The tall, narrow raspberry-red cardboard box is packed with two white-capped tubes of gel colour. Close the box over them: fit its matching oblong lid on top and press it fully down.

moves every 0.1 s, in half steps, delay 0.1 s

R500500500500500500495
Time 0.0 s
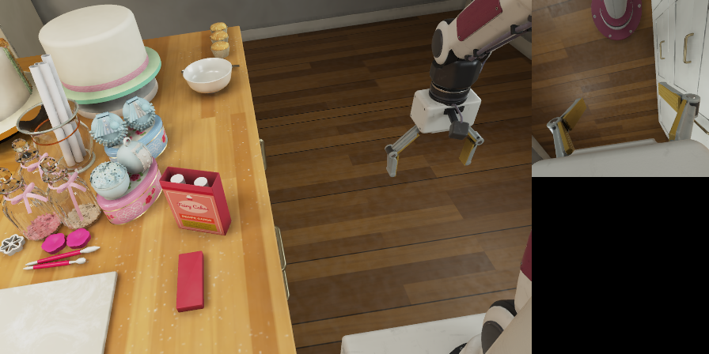C546 R568647391500600500401500487144

R487498493
R468498484503500500486
R437494468507500501500
R407492453510500501478
R384490442511500503500
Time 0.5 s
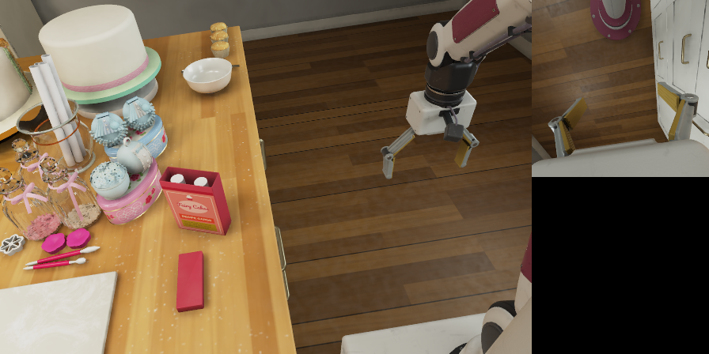C546 R565647389500600501401500487134

R372490437514500502491
R368490436514500502500
R367490434513500504491
R367490434513500504500
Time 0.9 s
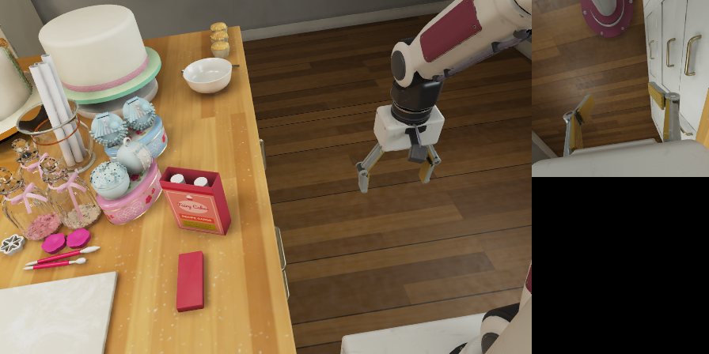C546 R546646380500600509401501487113

R368490433513500504490
R368488433513500504500
R366488432513500504491
R365488433511498505500
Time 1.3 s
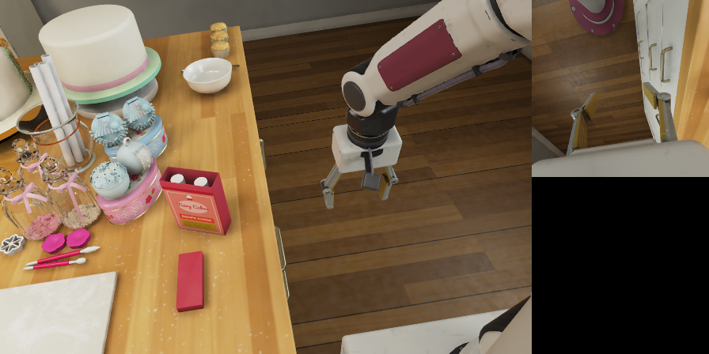C546 R526644370500599516401502487095

R365490433511498505491
R365490433511498505500
R365490433513500504500
R365490433513500504500
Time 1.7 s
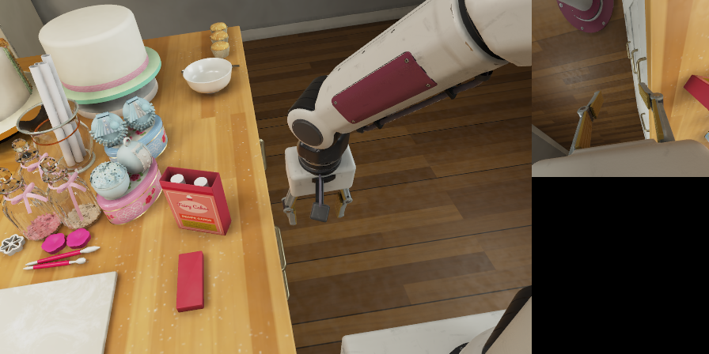C546 R505642360498597523401501487078

R365490433513500504500
R367490434513500504500
R367490434513500504500
R367490434513500504500
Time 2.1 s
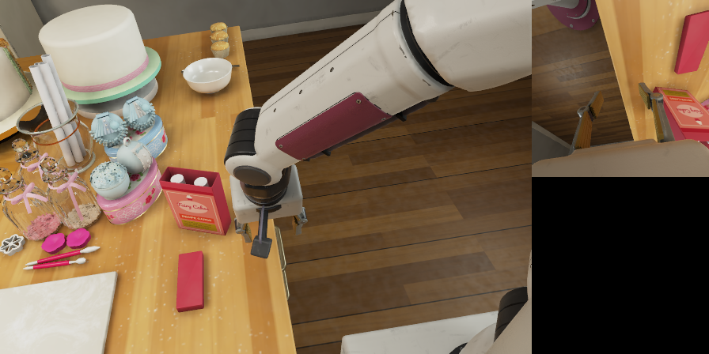C546 R484640350497595530401501487078

R365488433513500504500
R372490437513498504500
R385490444511498503500
R407492453509498503500
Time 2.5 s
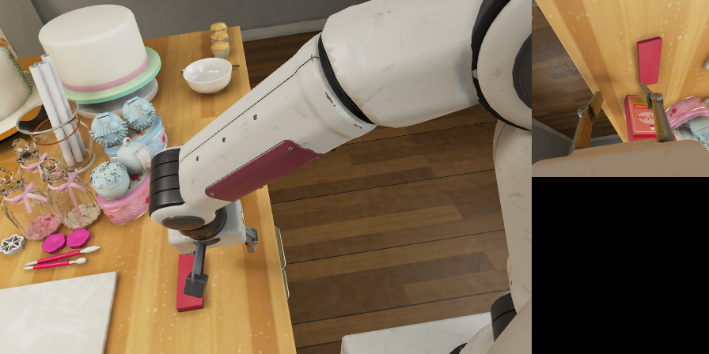C546 R464639339496593537401501488078

R427494464507500504500
R450496475
R471498487503500503500
hold
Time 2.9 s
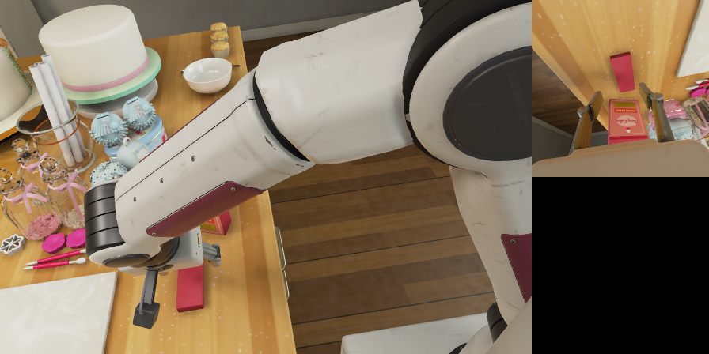C546 R451638333495591541401500487078

R496500499
hold
hold
R500504500
R499526504
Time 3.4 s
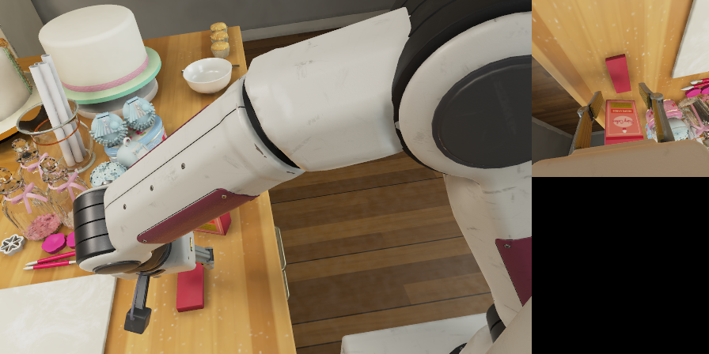C546 R449638332494591542401500487078

R496552510
R493572513
R492574514
R493562510
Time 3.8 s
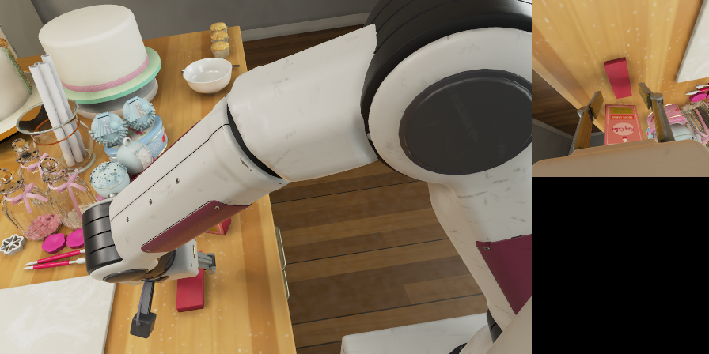C546 R448645334495591542401500487078

R496546507
R499528504
hold
hold
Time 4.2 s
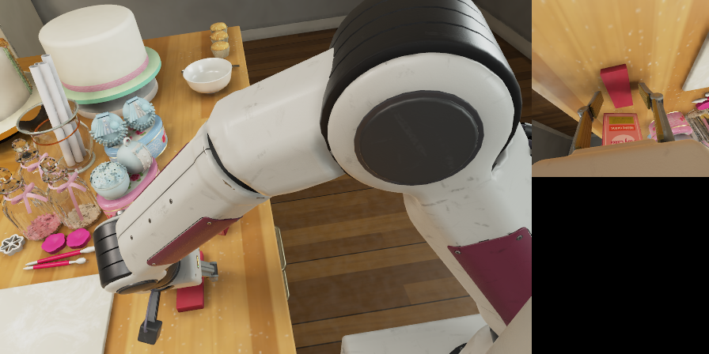C546 R448652335495591542401500487078

R499500501500500500460
R499500501500500500460
R500500500500500500460
R500500500
R500500500500500500460
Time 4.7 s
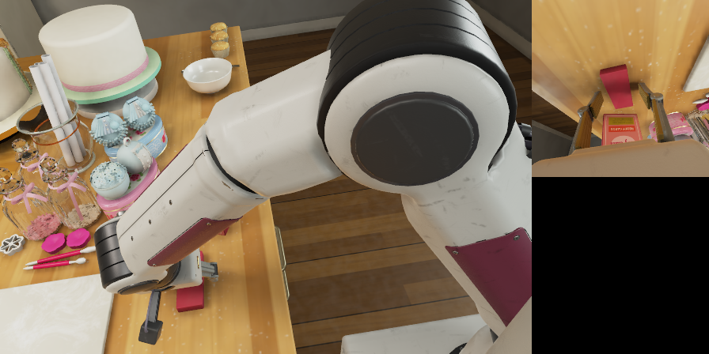C546 R448653335495591542401500487075

hold
hold
hold
hold
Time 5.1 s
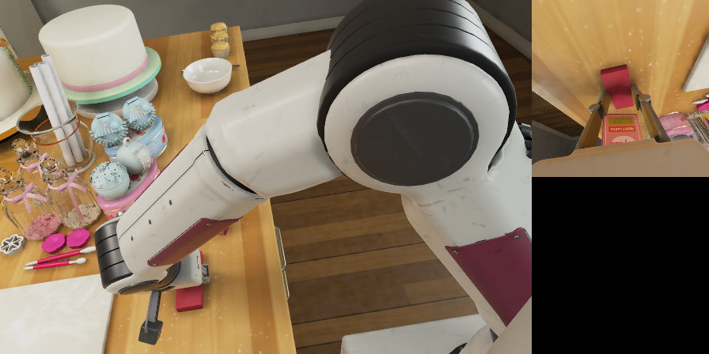C546 R448653335495591542401500487045

hold
R500488500500498500500
R499474501500492500500
R499456507500478500500
R497444511500464500500
R499434516500454500500
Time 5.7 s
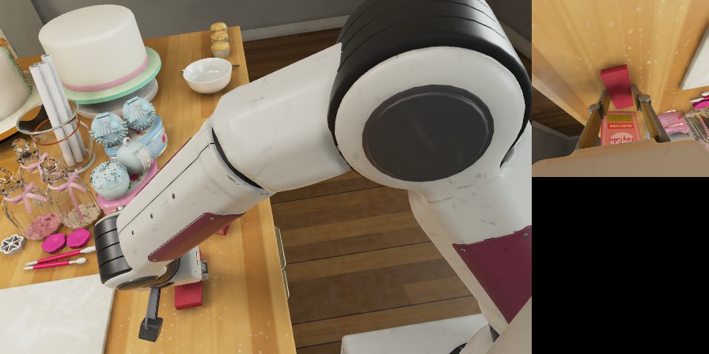C546 R448650335493591542401500483045

R499432518500450500500
R499432521500448500500
R498432526500446500500
R498432528500446500500
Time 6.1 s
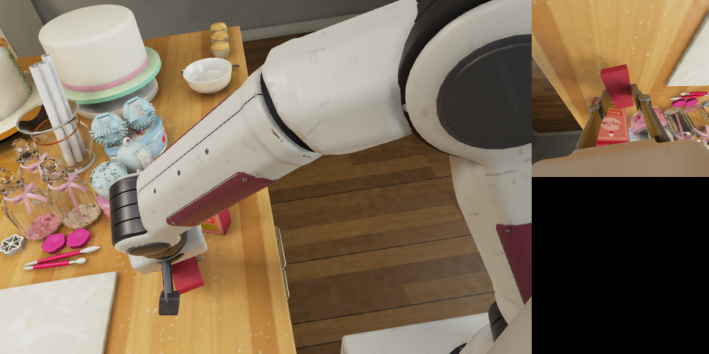C546 R447639338483591538409500459045

R499432530500446500500
R498434531500446500500
R498434531500446500500
R498434531500446500500
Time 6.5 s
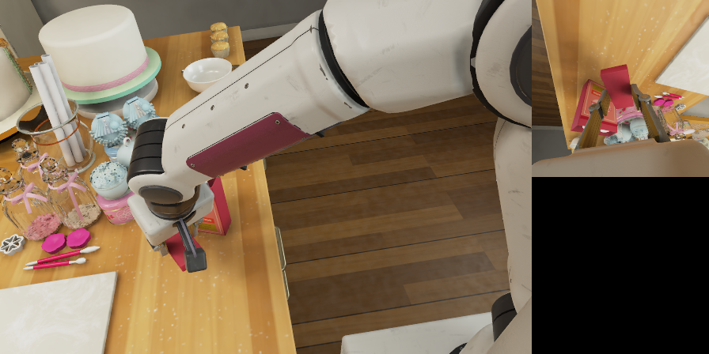C546 R447629342472591532424500435045

R498436531500446500500
R500436533501446501500
R498440534501446501500
R500446535501450501500
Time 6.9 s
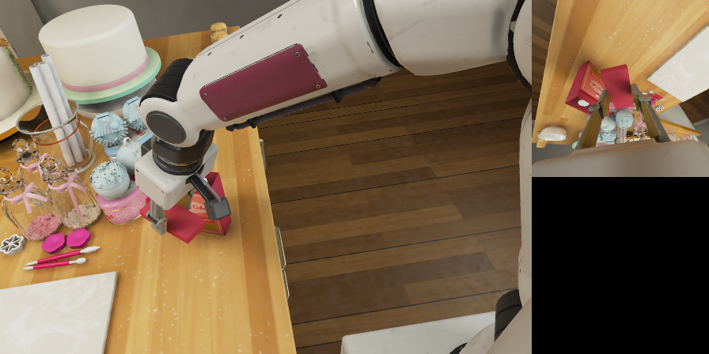C546 R447619347465591522446500416045

R500456535500456500500
R500468533500464500500
R499480527500474500500
R499490518500484500500
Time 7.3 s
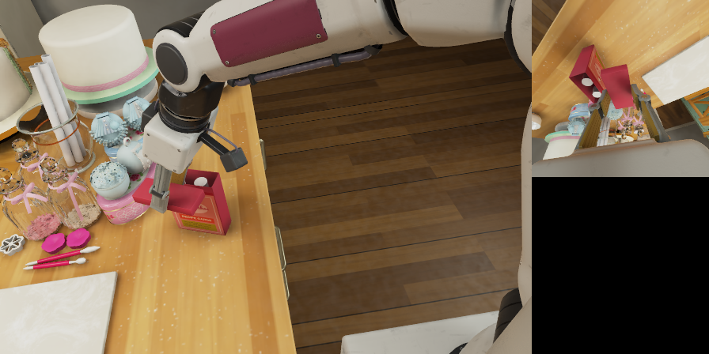C546 R447611352460591513468500405045

R499496510
hold
hold
hold
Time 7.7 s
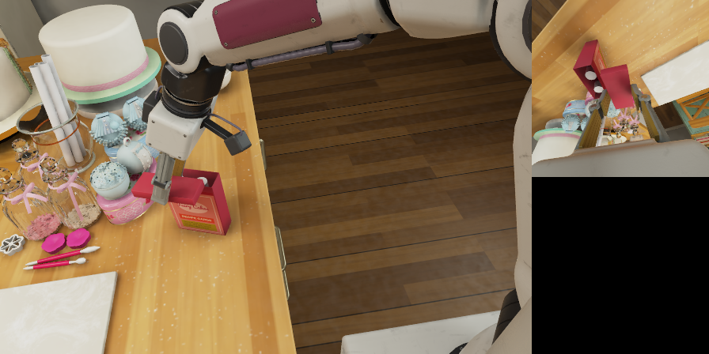C546 R447610355459591510475500403045

R508502518504500501500
R515504539510500501500
R524510562516498504500
R529516571518498504500
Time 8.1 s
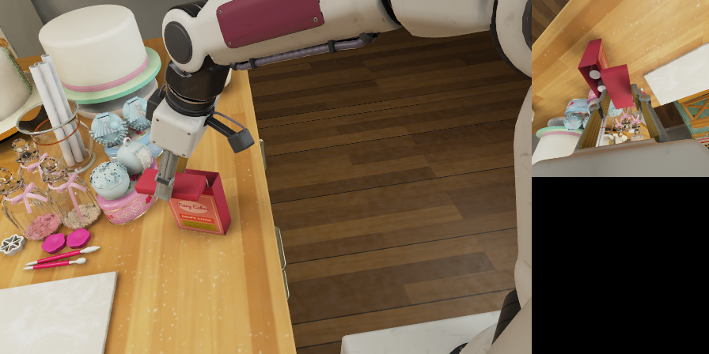C546 R448610358459590512475502403045

R526520563517500505500
R520524546514500502500
R511524527
R505522513
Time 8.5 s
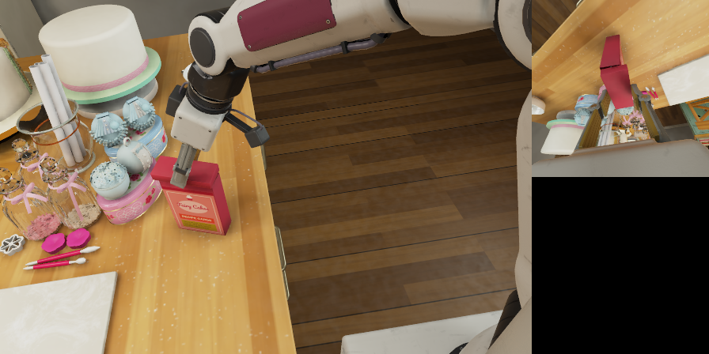C546 R452613367456588520476510403045

R500516508
R497510509
R496504510499500501500
R496502510496500502500
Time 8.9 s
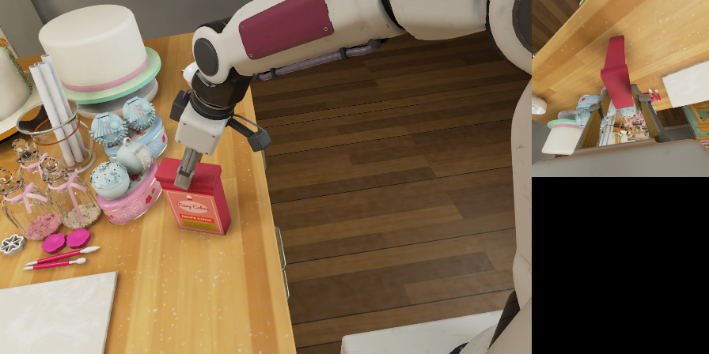C546 R452616369457588521476511404045

R499502510490500505500
R497504509486500503500
R496506507484500502500
R494508503486500498500
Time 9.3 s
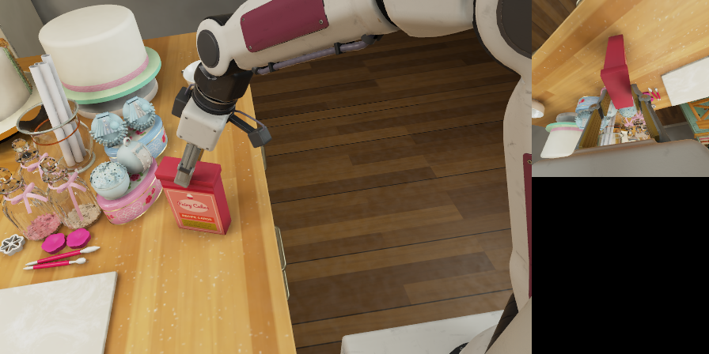C546 R451616370455588516476506403045

R494512500489500495500
R493514499493500493500
R494516497496500493500
R496518499
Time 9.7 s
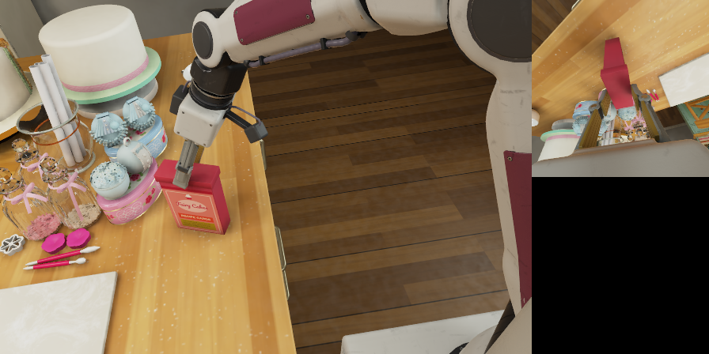C546 R451618370458590511476500403045

R499518499
R499518499
R500518500
R500520500
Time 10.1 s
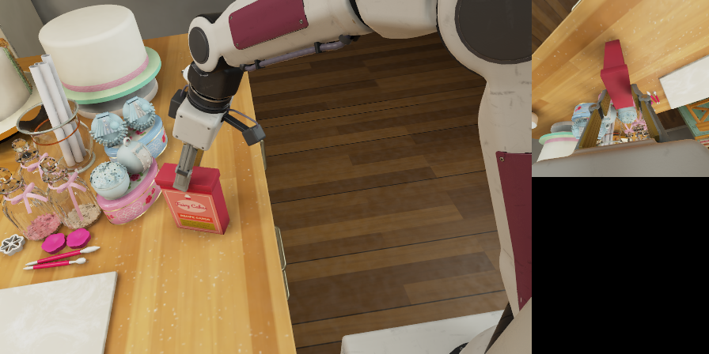C546 R450619370459591511476500403045

hold
hold
R499518499500500497500
hold
hold
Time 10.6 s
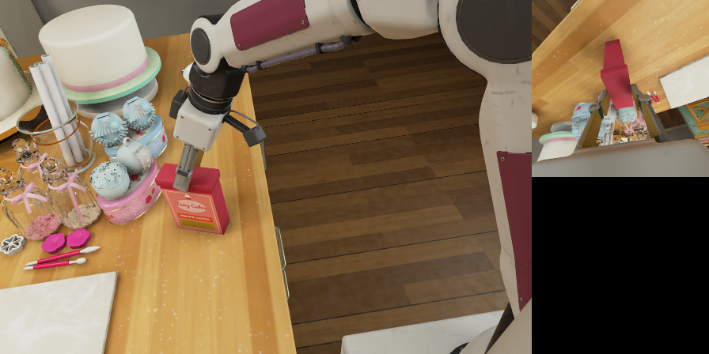C546 R450620370458590511476500403045

hold
R500510500501500499500
R500502500
R500496500
R500490500
R501488501501500501500
R500490500501500501500
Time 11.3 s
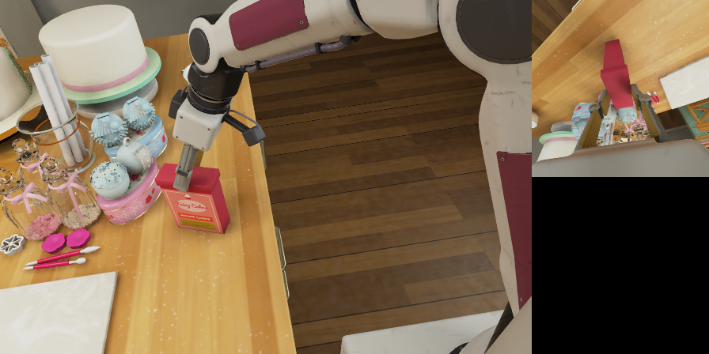C546 R450619370459591511476501403045

hold
hold
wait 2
R500504500
R500510500
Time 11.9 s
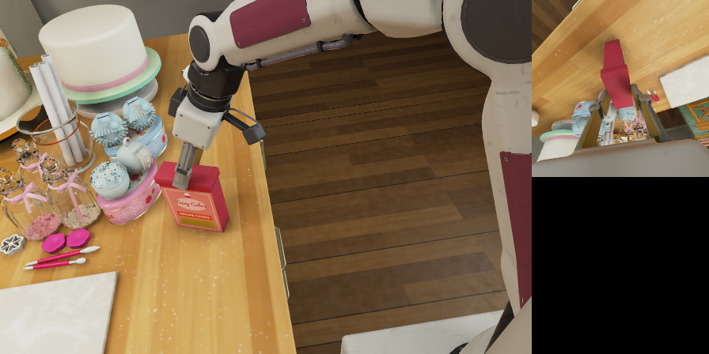C546 R450618370458590512476501403045

R500516500
R500518500
R500510500
R500504500500500500531
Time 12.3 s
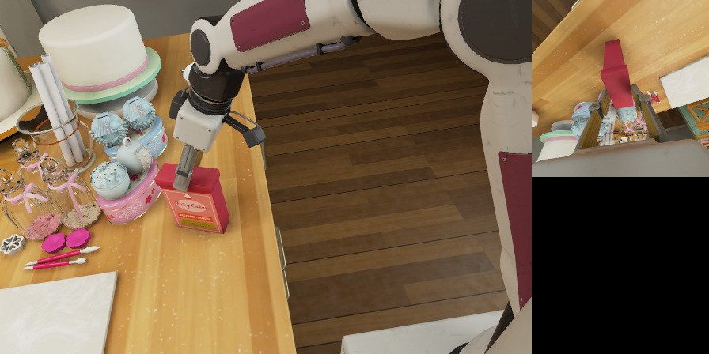C546 R450620370458590512476501403045

hold
hold
hold
hold
R500500500
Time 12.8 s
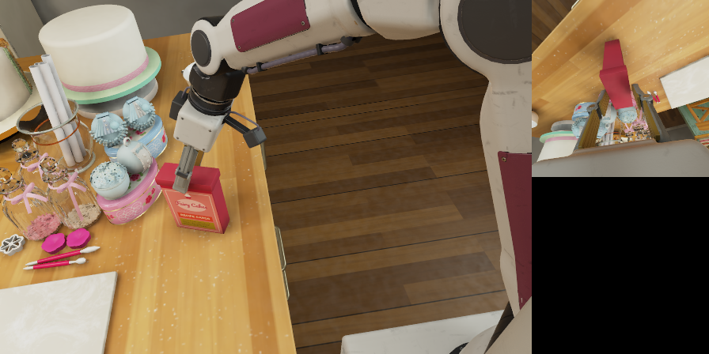C546 R450620370458590511476501403061

R503496500
R511480497
R522458494
R538434489
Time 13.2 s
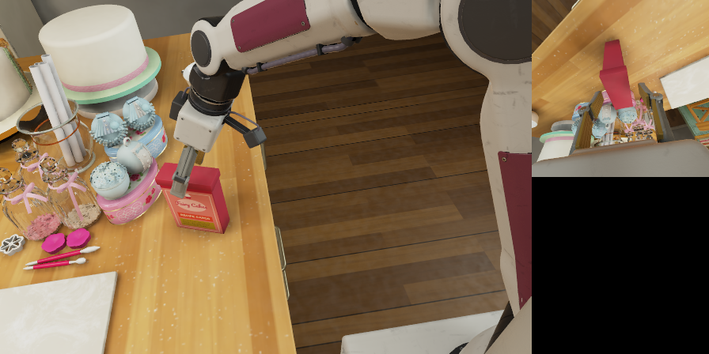C546 R451620370458590512476501403076

R551418487
R552418486
R548428487
R532452492
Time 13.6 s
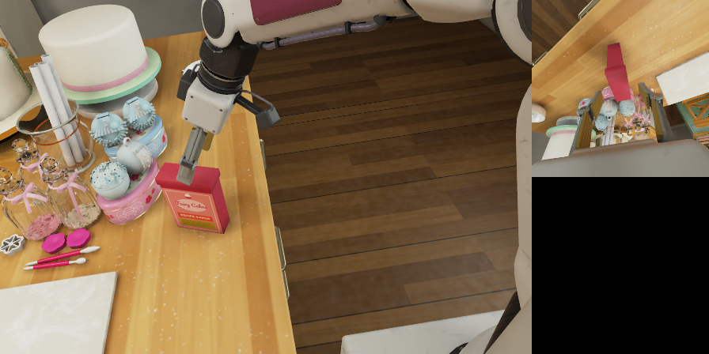C546 R457608369458590512476501403076

hold
hold
hold
hold
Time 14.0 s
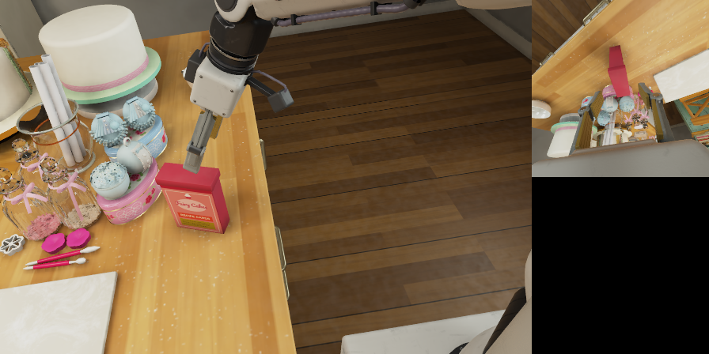C546 R461602368458590512476501403076

hold
hold
hold
hold
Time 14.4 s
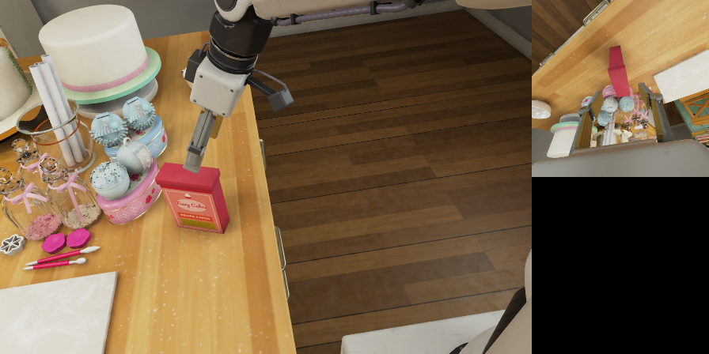C546 R461602368458590512476501403076

hold
hold
hold
hold
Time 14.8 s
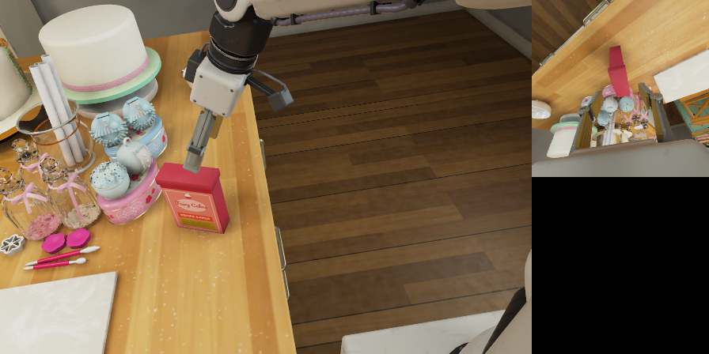C546 R461602368458590512476501403076

done
